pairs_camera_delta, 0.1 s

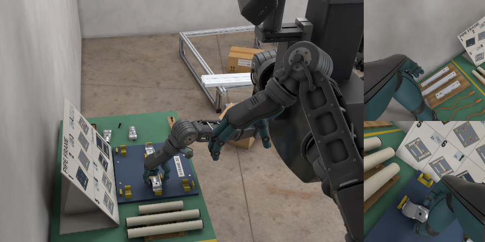R -93 218 1519, -2 82 57, -98 11 -19, 27, tips 15 18 124, 15 76 125, 6 44 74, -10 40 66. L 124 53 888, -3 82 58, 99 -7 15, 96, tips 15 12 123, 21 -106 124, 4 -106 125, -13 -107 122. Base. Camera 1848, 2 -82 -58

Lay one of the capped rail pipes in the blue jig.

R: position x=+1 y=-18 z=-13 thumb thumb_x=+0 thumb_y=+0 thumb_z=+0 index index_x=+0 index_y=+1 index_z=+0 middle middle_x=+0 middle_y=+0 middle_z=+0 ring ring_x=+0 ring_y=+0 ring_z=+0 | L: position x=+0 y=+0 z=+0 | base forward=+0 left=+0 turn_left=+0.0
